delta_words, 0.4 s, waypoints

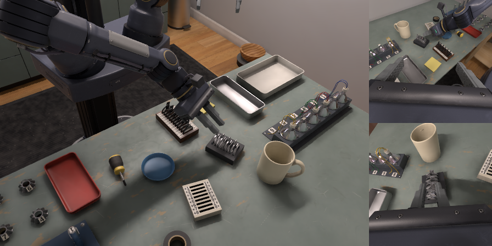R 121 572 547, 70 63 -32, -55 20 -81, 20. L 125 383 878, -8 54 -84, -99 2 11, 110. Camera 666, 4 72 69, 100 -5 0

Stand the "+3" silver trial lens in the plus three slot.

R right 8 down 28 near 4 tipaway 0 L right 0 tipaway 0
